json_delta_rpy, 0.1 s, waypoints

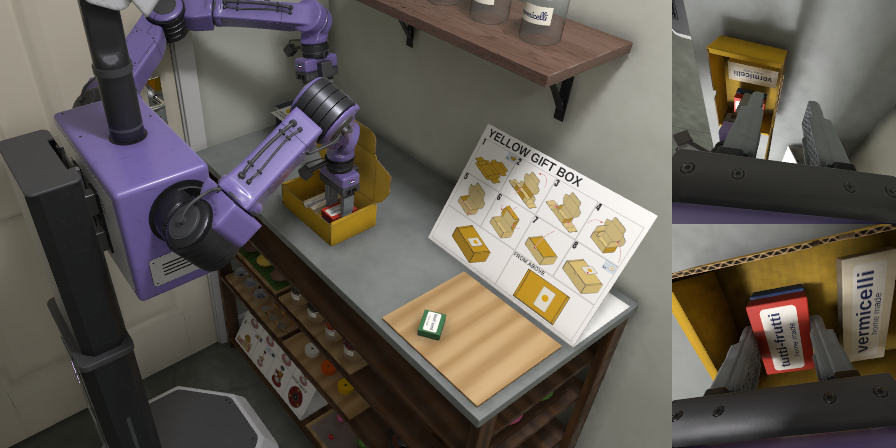R 501 -33 41, -1 0 -100, -1 100 0, 49. L 570 147 222, -5 -23 -97, 100 3 -6, 40. Base. Camera -228 -1040 980, 46 64 -62, 82 -58 1

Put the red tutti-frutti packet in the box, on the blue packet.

{"right": {"position": {"x": -0.7, "y": 0.0, "z": -5.7}, "rotation": {"roll": 0.0, "pitch": -0.3, "yaw": -0.3}, "grip": 0.49}, "left": {"position": {"x": 0.0, "y": -0.2, "z": -0.1}}}
